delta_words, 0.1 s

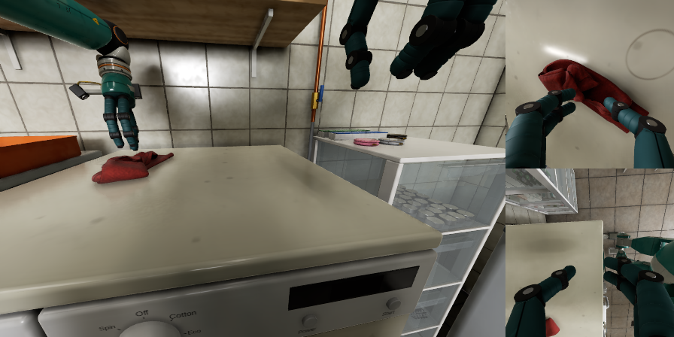R 124 -43 180, 0 100 1, 17 0 -99, 40, tips 0 -29 146, 12 28 146, -12 28 146. L -285 62 391, 17 95 -27, -35 31 88, 40, tips 0 29 145, 12 -28 146, -12 -28 147. Base. Head -10 18. Camera 121, 0 31 95, 100 0 0

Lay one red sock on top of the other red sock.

R right 0 close 1t500500500i500500500m500500500 L up 3 away 13 tipaway 3 cw 4 tipleft 1 close 1t500500500i500500500m500500500
